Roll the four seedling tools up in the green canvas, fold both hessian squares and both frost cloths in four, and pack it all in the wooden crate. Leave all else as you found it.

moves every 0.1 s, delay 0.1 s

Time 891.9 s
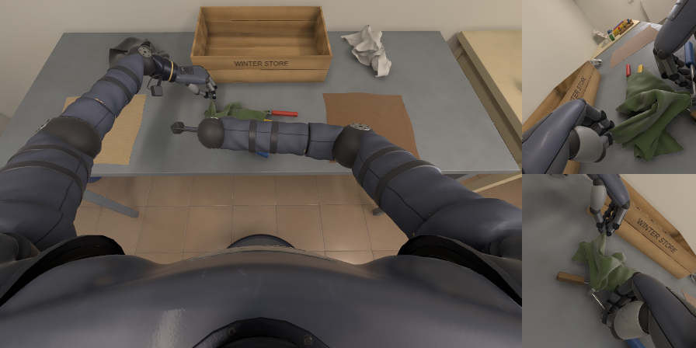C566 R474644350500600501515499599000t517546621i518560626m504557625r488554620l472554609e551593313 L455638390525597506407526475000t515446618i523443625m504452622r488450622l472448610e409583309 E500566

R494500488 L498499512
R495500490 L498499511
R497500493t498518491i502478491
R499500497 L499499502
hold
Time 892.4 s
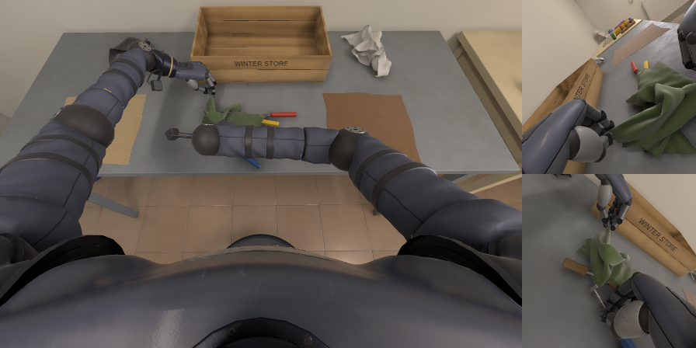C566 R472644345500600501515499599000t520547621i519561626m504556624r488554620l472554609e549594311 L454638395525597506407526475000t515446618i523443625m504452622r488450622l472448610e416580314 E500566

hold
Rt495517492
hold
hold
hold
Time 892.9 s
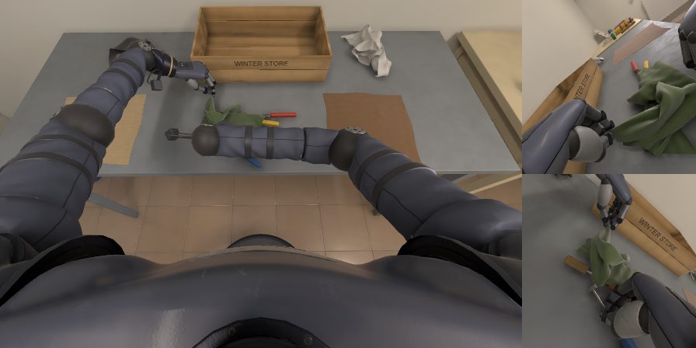C566 R472644345500600501515499599000t520547621i520561626m504556624r488554620l472554609e549594311 L454638395525597507407526475000t515446618i523443625m504452622r488450622l472448610e416580314 E500566

hold
Rt494517491
hold
hold
hold
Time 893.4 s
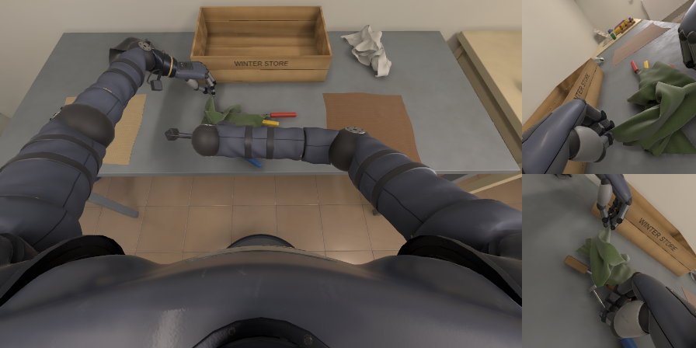C566 R472644345500600501515499599000t520547621i520561626m504556624r488554620l472554609e549594311 L454638395525597507407526475000t515446618i523443625m504452622r488450622l472448610e416580314 E500566

Rt493516491i500477490
hold
hold
hold
hold
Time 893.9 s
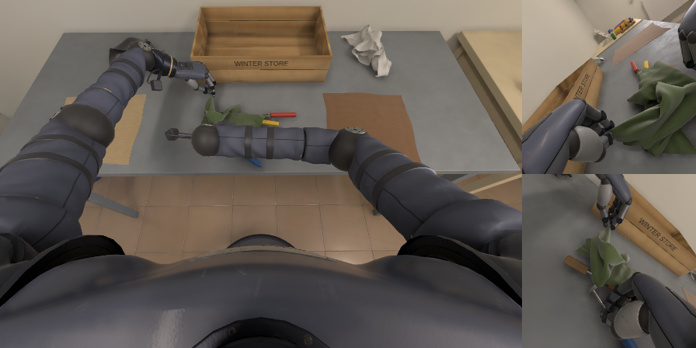C566 R472644345500600501515499599000t519547621i520561626m504556624r488554620l472554609e549594311 L454638395525597507407526475000t515446618i523443625m504452622r488450622l472448610e416580314 E500566

hold
hold
Rt493516492
hold
hold
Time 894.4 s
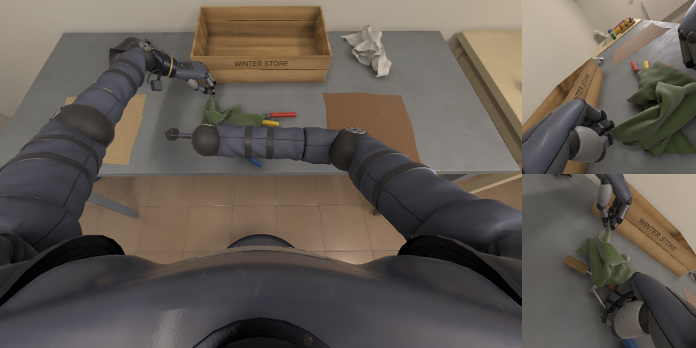C566 R472644345500600501515499599000t518547621i520561626m504556624r488554620l472554609e549594311 L454638395525597507407526475000t515446618i523443625m504452622r488450622l472448610e416580314 E500566

hold
hold
R502500503502498500500 L501495499
R503500506504496500500t492516491 L501489499500499501500
R504500509507495499500 L501485498499499502500
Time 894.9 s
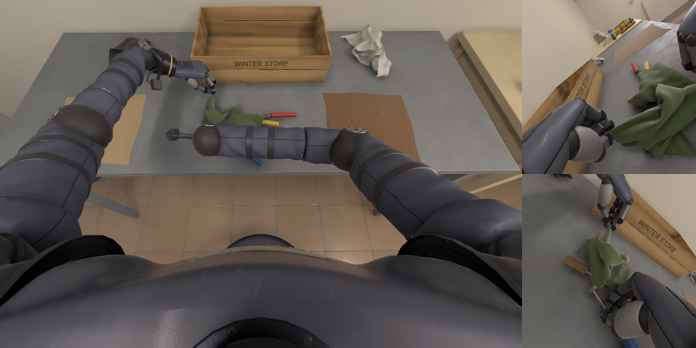C566 R472644346500600503513497599000t518546621i520561626m504556624r488554620l472554609e550594312 L455636395525597507407526475000t515446618i523443625m504452622r488450622l472448610e415580313 E500566

R505499511509494499500 L501482496499498502500
R506499512510494499500 L502480495
R506500511510495499500 L502481494499498501500e483492495
R505500508509496500500 L502481494499498502500
R505500505509496500500t503521490i500481493e508498502 L502482494499498502500
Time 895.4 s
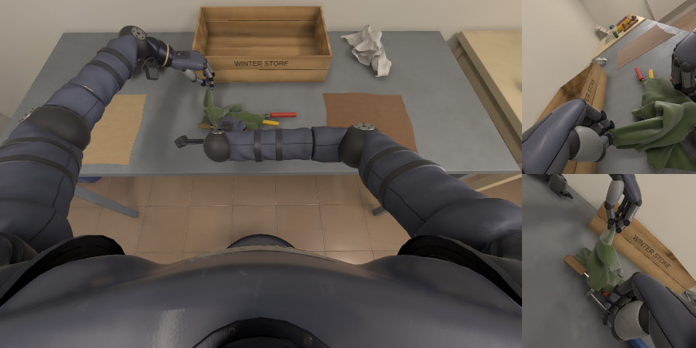C566 R475644352501598520503480598000t515545621i520559626m504557625r488555620l472554609e554593313 L455626393521598506407522471000t515446618i523443625m504452622r488450622l472448610e407578310 E500566

R504500503510497500500e506498502 L503483493500498501500
R503500502511498501500 L503483492499498501500
R503500501511498501500 L503484490499498501500
R503500501511497500500 L504484489500498501500
R503501501511497500500 L505485488499498501500
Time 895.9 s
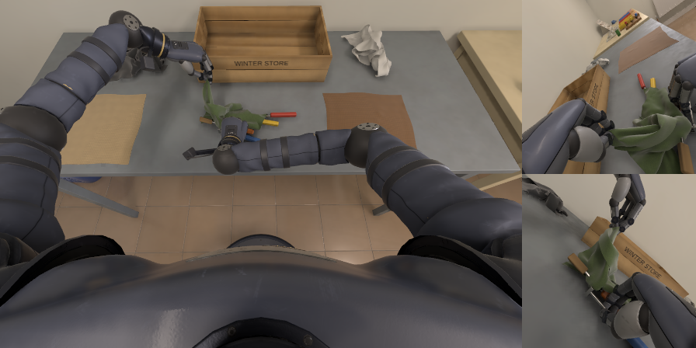C566 R477643355499592539498461592000t518547621i520561627m504557625r488555620l472554609e557593313 L457617388518598506407519468000t515446618i523443625m504452622r488450622l472448610e399574307 E500566

R503501500511498501500 L505485488499498501500
R503501500511498501500 L504485488499497501500
R502500500510498500500 L504484487499497501500
R502500501509498500500e500500500 L504484487500497502500
R501500500507498501500 L505485487500497502500
